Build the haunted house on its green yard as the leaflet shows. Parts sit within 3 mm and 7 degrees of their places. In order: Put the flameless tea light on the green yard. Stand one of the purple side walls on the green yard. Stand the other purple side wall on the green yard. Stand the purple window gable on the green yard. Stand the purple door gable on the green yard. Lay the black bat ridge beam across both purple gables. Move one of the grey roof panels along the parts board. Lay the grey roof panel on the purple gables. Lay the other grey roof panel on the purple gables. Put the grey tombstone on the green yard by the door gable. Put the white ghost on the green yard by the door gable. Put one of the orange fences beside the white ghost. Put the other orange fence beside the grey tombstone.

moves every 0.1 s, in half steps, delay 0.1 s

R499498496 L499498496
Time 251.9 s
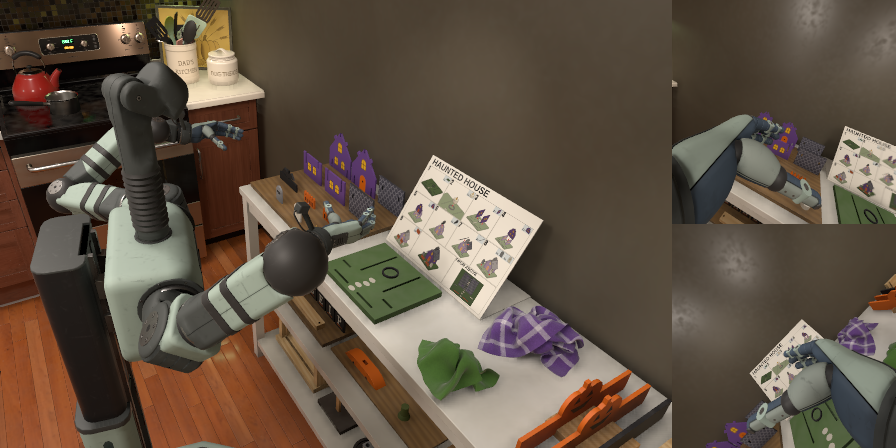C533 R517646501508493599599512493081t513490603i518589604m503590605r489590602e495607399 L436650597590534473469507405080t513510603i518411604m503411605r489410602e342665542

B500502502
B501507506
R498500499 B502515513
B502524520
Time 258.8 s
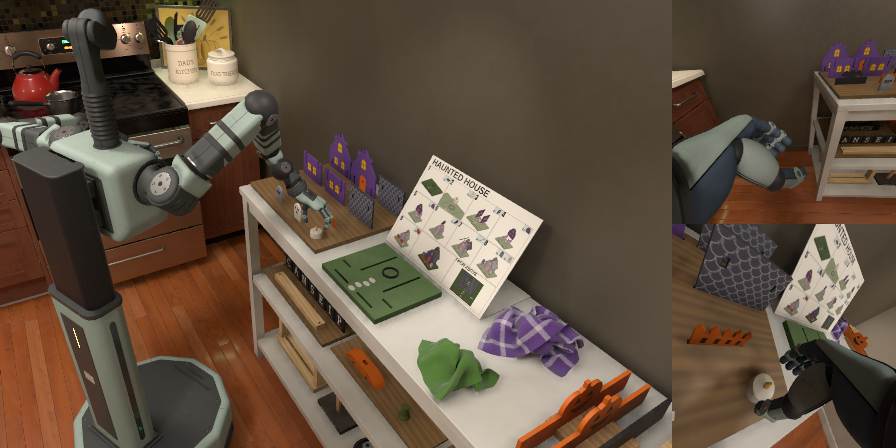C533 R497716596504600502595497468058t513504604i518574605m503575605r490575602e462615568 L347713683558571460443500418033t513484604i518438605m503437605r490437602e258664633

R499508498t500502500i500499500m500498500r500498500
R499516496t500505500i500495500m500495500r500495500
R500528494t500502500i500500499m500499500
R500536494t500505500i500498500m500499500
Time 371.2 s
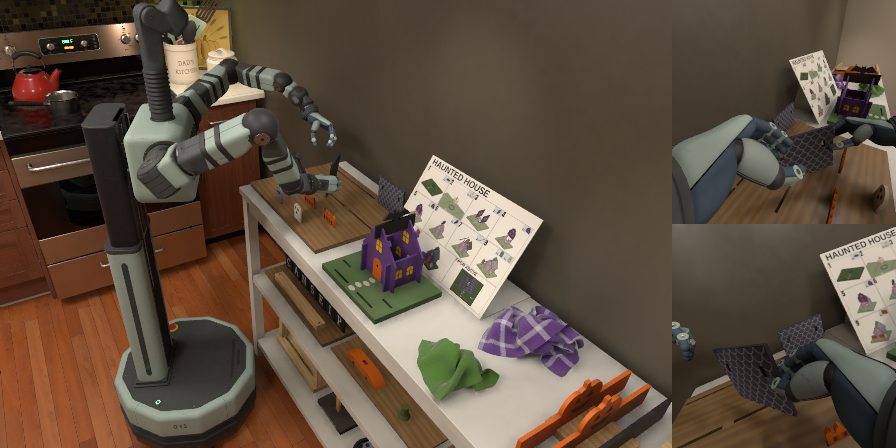C533 R506699634507539592599507490000t514534604i517548604m505547601r490555602e462623558 L496681666495570429400500507028t513481604i518440605m503440605r490439603e410642732

R522482402515528516500 L411538565502486501500
R526482388518532518500 L412540563502486499500
R526484382520534519500e475488428 L416542562500486500500
R527486384520532519500 L423538558501488502500
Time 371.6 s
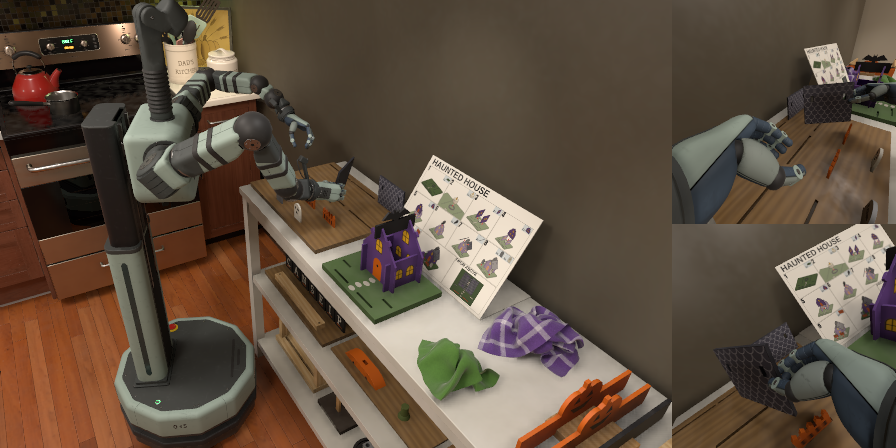C533 R511696616521532593594519472000t514534604i517548604m505547601r490555602e459620544 L478689680503570429400501496028t513481604i518440605m503440605r490439603e386654738

R527488384520534519500 L437532549501490502500
R526488382520534517500 L456522534501494502500e450528492
R526490382520534517500 L475512515e471510494
R526490382518534520500 L491504505500498500500e491500498
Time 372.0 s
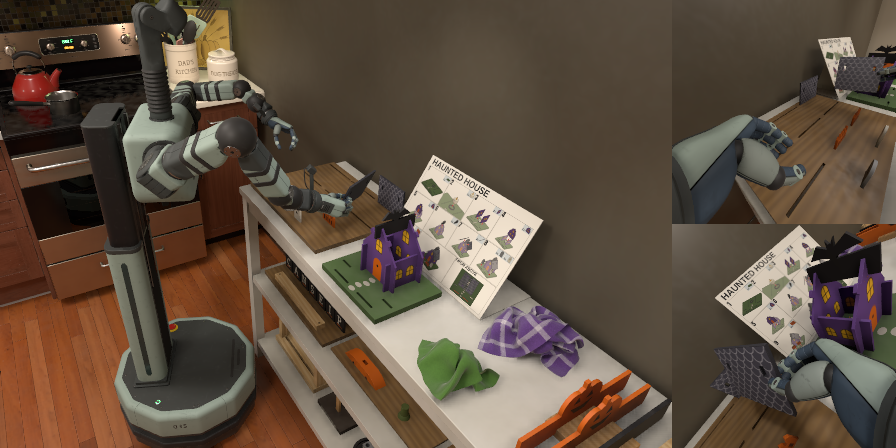C533 R518693591540523589581537454000t514534604i517548604m505547601r490555602e451618529 L464696690508570429401500488028t513481604i518440605m503440605r490439603e369665737

R527492384518532520500
R525492391517530516500 L498498499500500500500
R521498407514526513500
R519504428509518510500
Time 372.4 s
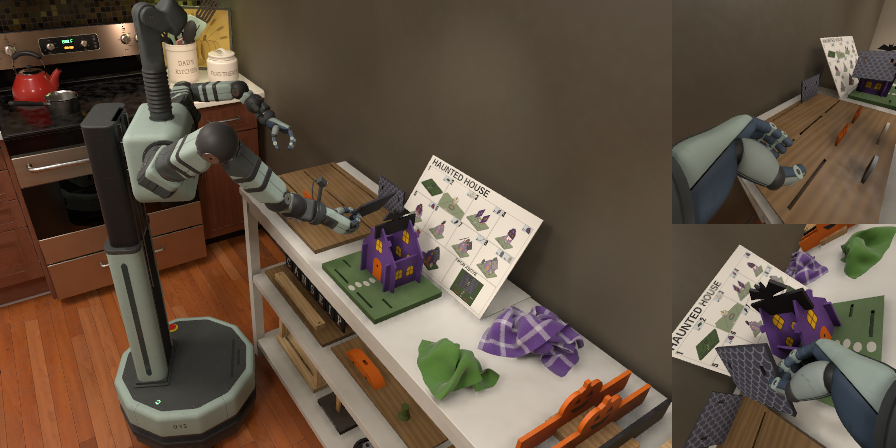C533 R525691567557518580563553443001t514534604i517548604m505546601r490555602e443617518 L463696691509570429401500487028t513481604i518440605m503440605r490439603e368665736

R513508452506510507500
R509508474
R504504491
hold
